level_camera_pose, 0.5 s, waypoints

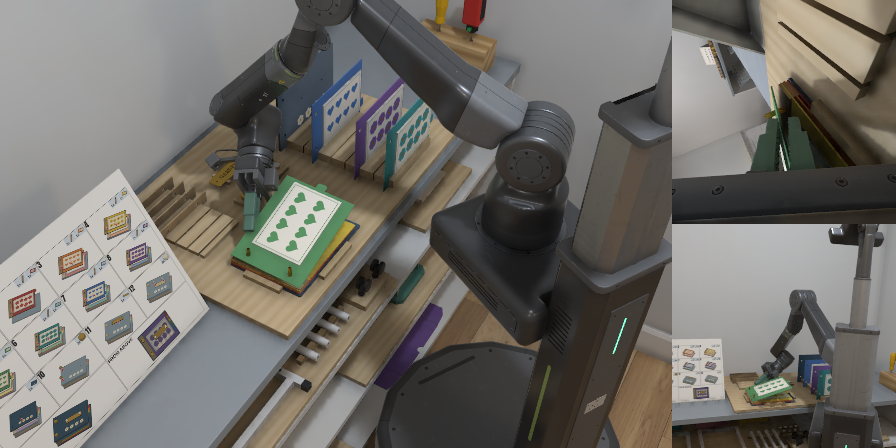R -165 1102 1136, -3 41 -91, 17 90 40, 8. Base. Camera 1961, 0 69 72, 100 1 0
R459775534497541409517590540008 B500500500

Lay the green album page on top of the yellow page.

R455776536499554416517583553009
